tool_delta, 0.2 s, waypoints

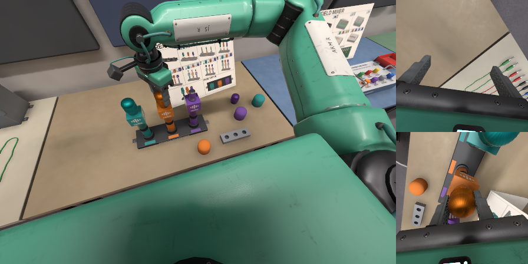R -126 341 335, 0 100 0, -76 0 65, 43. L -555 269 172, 0 100 -1, -58 -1 -82, 110. Base. Camera 567, 0 86 51, 100 0 0

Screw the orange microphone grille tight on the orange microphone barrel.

R499500507500499555490 L500500500 B500500500
